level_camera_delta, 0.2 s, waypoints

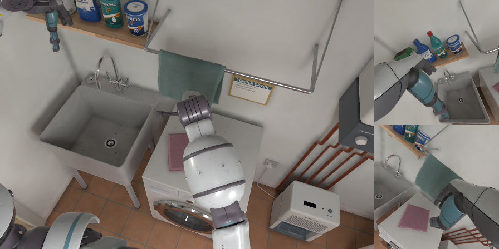R 34 798 572, 0 100 7, 13 -7 99, 41, tips 21 28 153, 30 88 155, 6 89 155. L -421 615 798, 0 100 0, -3 0 -100, 119, tips 21 13 152, 30 -130 154, 6 -130 154. Camera 2265, 3 83 56, 100 -4 0

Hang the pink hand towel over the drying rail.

R517550518500502499490t501508498i500490498m500494499 L500500500
